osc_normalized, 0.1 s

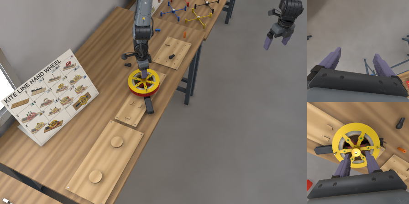R 259 -642 939, -3 3 -100, -100 8 4, 44. L 463 -18 1118, 0 0 -100, 0 100 0, 94. Base. Camera 1260 -938 2097, -55 20 -81, 34 94 0

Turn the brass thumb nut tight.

[0.002, 0.002, -0.004, -0.004, 0.004, -0.007, 0.05, 0.000, 0.000, 0.000, 0.000, 0.000, 0.000, -1.00, 0.000, 0.000, 0.000]
